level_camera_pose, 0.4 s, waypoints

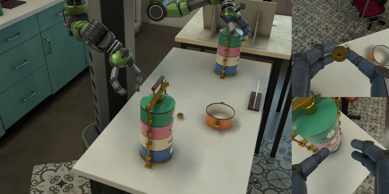R -60 595 957, 26 75 -61, -90 -5 -44, 38, tips 0 -28 145, 12 27 147, -12 27 147. L 434 547 1313, 49 67 -55, -75 0 -67, 18, tips 0 18 145, 12 -17 146, -12 -17 146. Base. Camera 842, 0 55 84, 100 0 0
R485649489526575439410495456038t500500500i500500500m500500500 L608637578549567445425500433018t500500500i500500500m500500500 B500500500

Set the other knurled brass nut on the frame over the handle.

R513669512514592464414493449038 L608637578549567445425500433004t500497499i500502499m500503499
